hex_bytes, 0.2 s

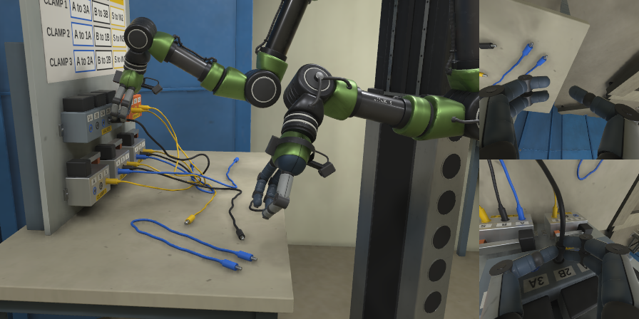R -319 184 1116, -25 90 -36, 14 -34 -93, 5, tips 0 -10 127, 12 13 132, -12 12 132. L 44 273 693, -39 92 -4, 9 0 -100, 26, tips 0 22 129, 12 -21 131, -12 -21 130. Base. Camera 405, 0 25 97, 100 -1 0

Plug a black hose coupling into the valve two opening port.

7CF7FD80E800800800FFF8008347CB8007D77D88007D97DC7FC802804800800800CAF800800800800800800800800800800800800
